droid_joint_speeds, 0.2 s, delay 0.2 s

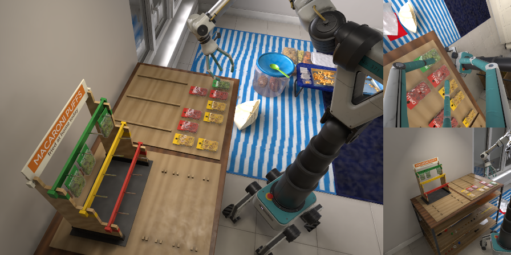R joints 49 110 -87 105 115 -78 -89, 93 -588 133, -38 39 -84, 33 90 27, 74, tips 0 -44 199, 37 22 200, -38 22 199. Torso joints 442. Base. Camera 844 189 1020, -37 -50 -79, -83 55 4

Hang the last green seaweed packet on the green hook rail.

[-0.07, -0.21, -0.13, -0.19, 0.02, 0.14, -0.08, 0.58, 0.000, 0.000, 0.000, 0.000, 0.000, 0.000, 0.000, 0.000, 0.000, 0.000, 0.000, 0.000, 0.00]
